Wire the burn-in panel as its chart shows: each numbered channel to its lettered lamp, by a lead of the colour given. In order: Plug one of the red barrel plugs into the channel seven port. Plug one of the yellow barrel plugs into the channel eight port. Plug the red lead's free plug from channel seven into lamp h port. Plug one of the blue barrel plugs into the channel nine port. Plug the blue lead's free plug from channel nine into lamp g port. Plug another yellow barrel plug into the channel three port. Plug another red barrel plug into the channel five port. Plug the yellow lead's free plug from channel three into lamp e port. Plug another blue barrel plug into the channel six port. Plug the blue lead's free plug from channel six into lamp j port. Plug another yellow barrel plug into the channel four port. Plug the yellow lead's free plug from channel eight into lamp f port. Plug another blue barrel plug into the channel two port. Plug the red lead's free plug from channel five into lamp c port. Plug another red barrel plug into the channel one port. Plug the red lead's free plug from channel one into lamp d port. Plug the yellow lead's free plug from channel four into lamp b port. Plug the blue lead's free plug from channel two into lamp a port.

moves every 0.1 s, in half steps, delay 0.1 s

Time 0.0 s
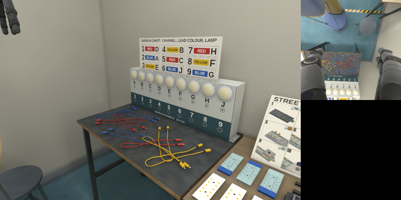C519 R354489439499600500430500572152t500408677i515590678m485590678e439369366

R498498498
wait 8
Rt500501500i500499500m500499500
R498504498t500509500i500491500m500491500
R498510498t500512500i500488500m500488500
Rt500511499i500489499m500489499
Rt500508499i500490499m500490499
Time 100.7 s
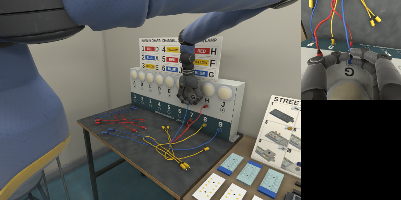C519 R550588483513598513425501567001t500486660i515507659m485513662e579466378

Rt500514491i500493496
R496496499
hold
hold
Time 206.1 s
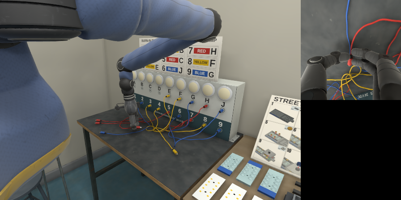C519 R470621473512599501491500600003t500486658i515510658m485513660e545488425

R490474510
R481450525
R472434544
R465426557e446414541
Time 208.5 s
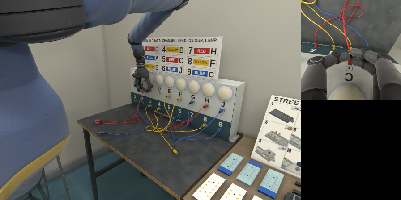C519 R483587541510599510425501566001t500487659i515507658m485513660e519458441

Rt500506496
Ri500499499
hold
hold
R503498505502502498500
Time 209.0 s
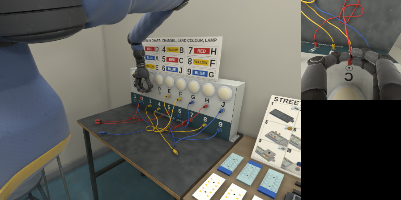C519 R483587541510599510425501566002t500487659i515509659m485513661e519458441

R506500509505504497500
R508502510
R508502510
R508498510
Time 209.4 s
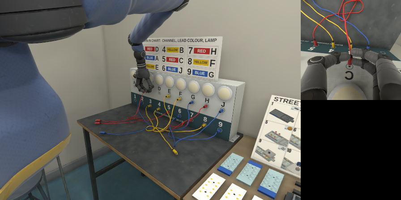C519 R485588543512599512426501568002t500487659i515509659m485513661e518459441

R508496510
R510494510t500507496i500497499
R512494510t500509495i500496498m500491496
R510496510i500495498m500490496
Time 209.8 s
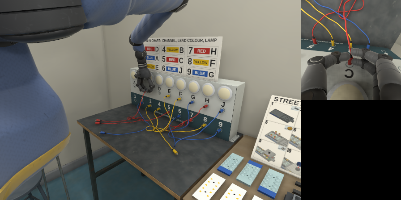C519 R486588545512599512426501567002t500487659i515508659m485513661e518460442

Rt500511493i500495497m500489495
R502498500t500512492i500494497m500488494
R497496495t500513491i500493496m500487493
Rt500513492
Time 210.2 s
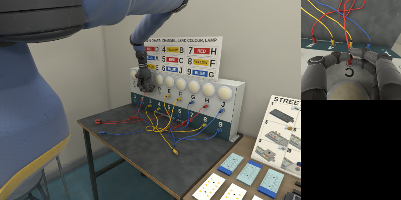C519 R487588545512599512426501567001t500487659i515507658m485513661e518460442

R497494495t500512492i500495497m500488494
Rt500510494i500496498m500489495
Rt500512492i500495497m500488494
hold
R496496497t500508494i500499498m500492495
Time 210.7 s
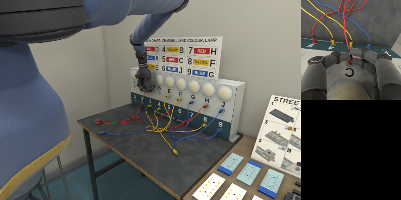C519 R487588545512599512426501567001t500487660i515507658m485513661e518459442

Rt500499498i500506501m500500498
Rt500493499i500511502m500505499
Rt500492499i500511501m500506499
Ri500508501m500506500
Rt500498500i500503500m500503500
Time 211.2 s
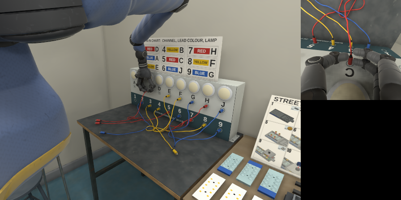C519 R487588545512599512426501567016t500480658i515519660m485518660e518459442

hold
R495496495t500497500i500503500m500503500
R477494480t500493500i500506500m500506500
R459490460500496500500t500494500i500506500m500506500e505488495
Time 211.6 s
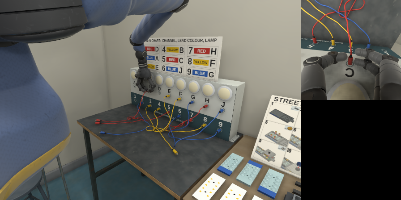C519 R486588544512599512426501568020t500478658i515521660m485521660e519459441

R436482441500478500500e510476490
R419480432498460500500e511468486
R412500435498442502500e506478491
R411522443498428502500
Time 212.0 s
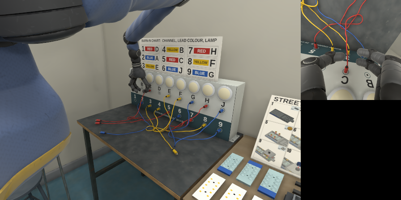C519 R472585532509598515414501551030t500473658i515525660m485525660e521452438

R413536453496420501500
R415538464496418501500e481508513
R416540472496416501500e472508517
R417542476498416502500e463508522
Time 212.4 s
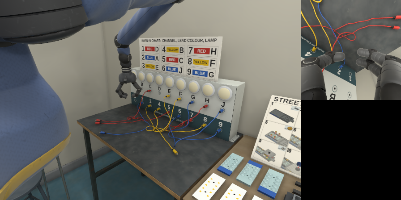C519 R454593523501599515400501494030t500473658i515526660m485526660e517452441

R417542476498416502500e459514525
R417542476498416502500e463530526
R417544478498418502500e465542526
R417548476498420500500e452540530
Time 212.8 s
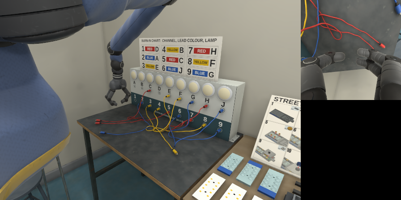C519 R436603518492599511423501436030t500473658i515526660m485526660e508456446

R411550475498424500500
R411552477500430500500e444550530
R422546479500446500500e452556526
R442536483500464500500e456538520
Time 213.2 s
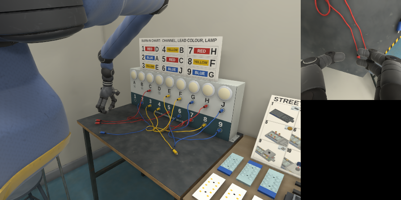C519 R416615512488599503471500404030t500473658i515526660m485526660e495465452

R463522489500482500500
R479512492
hold
hold
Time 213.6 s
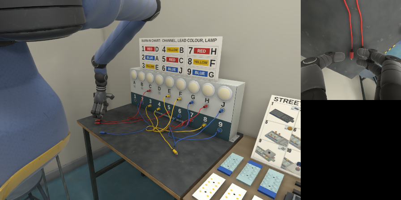C519 R410619511488599502479500402030t500473658i515526660m485526660e491467454

R498498500
hold
hold
hold
R500516502498490489500t500506500i500495500m500495500e470522511
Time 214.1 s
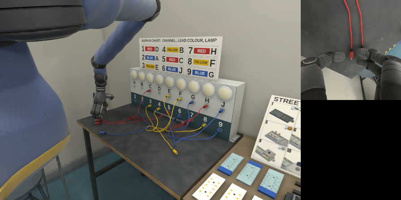C519 R411619511489599502480500402030t500473658i515526660m485526660e491467454

R502534502497484481500e446542518
R498536502499488486500i500495500m500495500e459544515
R497524504t500500499i500499500m500499500
R501512508t500503498i500497498m500497498
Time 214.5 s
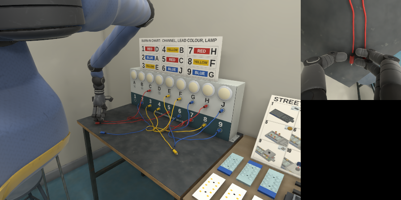C519 R411626512496600500487500401020t500479658i515521660m485521660e484473457

R501504514t500498500i500499500m500499500
R501502518502500509500t500503499i500496499m500495499
R501506516503500517500t500500502i500499501m500499501
R504506509502500513500t500503499i500498499m500498499
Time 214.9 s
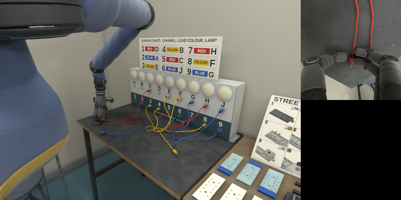C519 R411627515490600501487500401015t500480657i515518659m485518659e488476456

R502500502t500500501i500501501m500501501
hold
Rt500499501
hold
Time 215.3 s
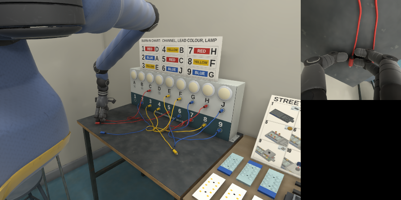C519 R411628516488599501487500401016t500480658i515518660m485518660e489477455

R498498500
hold
R496500499
R494500499i500501501
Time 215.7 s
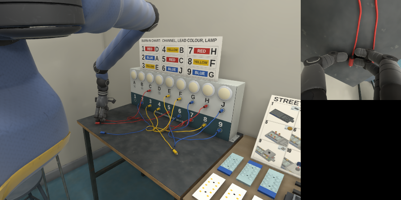C519 R411628516488599501487500401016t500480658i515519660m485518660e489477455

R494504499
R496510499
R496510499
R496510499t500501501m500498500
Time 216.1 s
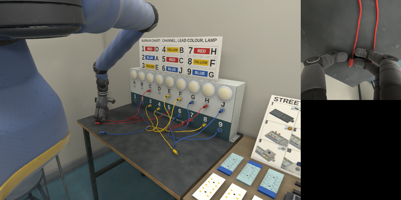C519 R411628516489599501487500401016t500480658i515518658m485519660e488478456

Rt500505501i500497502m500495500
Rm500499500
Rm500501500
Rt500503501i500497502
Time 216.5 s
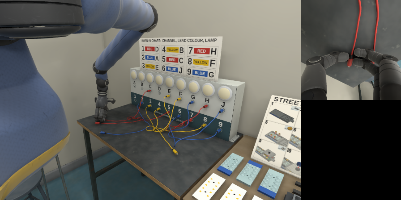C519 R411628516489599501487500401010t500484658i515517658m485517660e488478456

hold
Rt500503501i500497502
hold
Rt500503501i500497502
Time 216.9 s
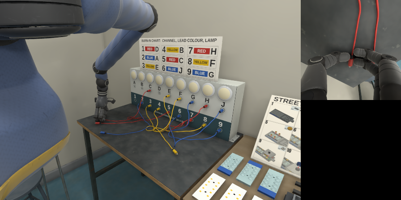C519 R411628516489599501487500401007t500487658i515515658m485518660e488478456

Rt500498501
Rt500499500i500501501m500498499
Rt500503498i500498500m500494498
Rt500508495i500495498m500491496
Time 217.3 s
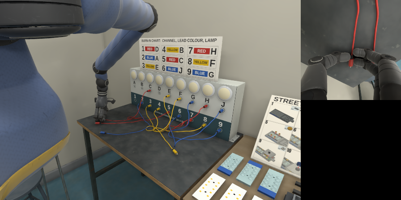C519 R411628516489599501487500401006t500488657i515515657m485517660e488478456

Rt500510494i500493498m500490495
hold
R498500498
R498492498i500495499
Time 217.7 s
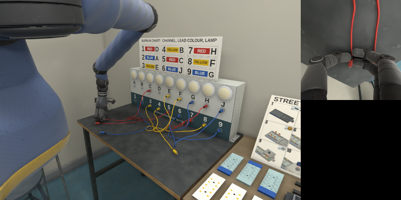C519 R411629516489599501487500401001t500489657i515511656m485515659e488478456

R498480498t500509495
R498470498t500507496i500497499m500492497
R496466497t500504498i500500501m500495499
R496468497
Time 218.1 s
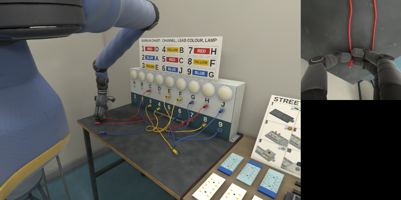C519 R411624516488599502487500401001t500489657i515511657m485516659e490474455

R498478498
Rt500504498
hold
hold
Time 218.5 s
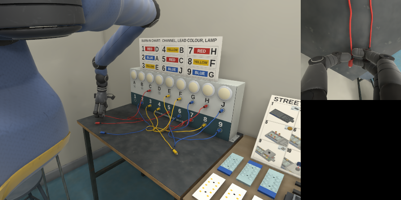C519 R411621516488599502487500401002t500489658i515511658m485516660e490473455

R499476516e494490501
R503452537500502500500e486474501
R509432559500514500500i500498500m500494498
R517428570500532500500i500499500m500495498
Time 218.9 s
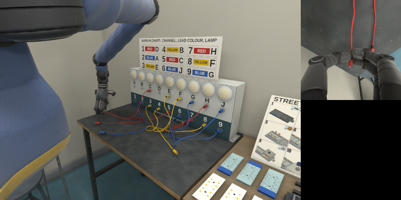C519 R412613523488599502483500401002t500489658i515511658m485516660e489468455

R529442576500558500500
R536466572500578500500t500505497i500498499m500494497
R541486563502588498500t500507496i500497498m500493497e504536503
R544496557502592498500t500508496i500496498m500492497e504542503
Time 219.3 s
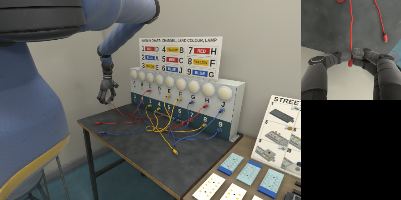C519 R420604539491599508435500424002t500489658i515511658m485515660e491471455

R545502551502592498500t500509495i500495498m500491496e499548504
R546504547502592498500t500510494i500495497m500490495e491548504
R546504547502592498500t500511493i500494497m500489495e478548508
R546502549500592498500e465548512
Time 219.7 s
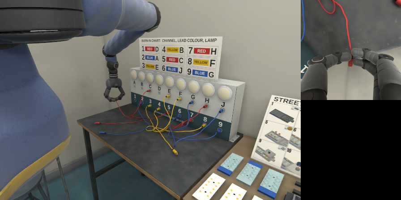C519 R431606550498599512402500483000t500490658i515510658m485515660e490480455

R549500554500592498500
R551512552501592496500
R551520554503588496500
R550536550502578498500e403556519
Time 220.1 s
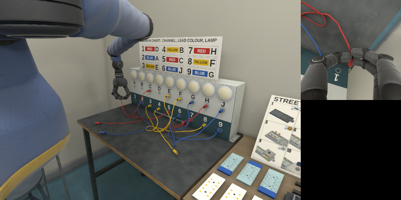C519 R444609564506599509417500555000t500490658i515509658m485515660e479490458

R545542545502548498500e395554515
R535532541503516496500e395558507
R524518527e416550503
R512508512e443536500
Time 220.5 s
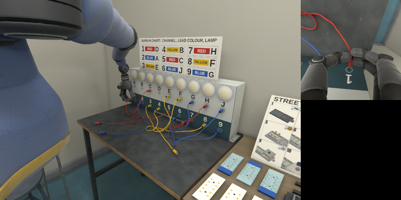C519 R451616571508599508425501567000t500490658i515509658m485515660e462500459

Rt500510494
Rt500506496i500499500m500492497
Rt500505497m500494498
hold
